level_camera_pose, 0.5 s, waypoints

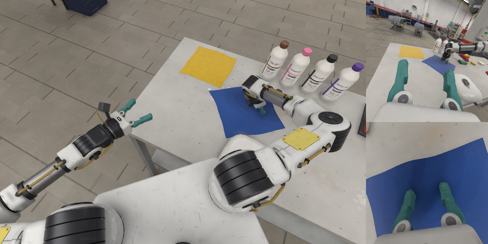R 363 755 512, 47 88 9, 18 0 -98, 49. L -140 536 350, 70 7 71, 72 -2 -70, 72. Camera 772, 0 87 49, 100 0 0
R591689378547588509518500402049 L465634338570507571572498430072

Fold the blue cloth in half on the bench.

R574689376548587509518500402049
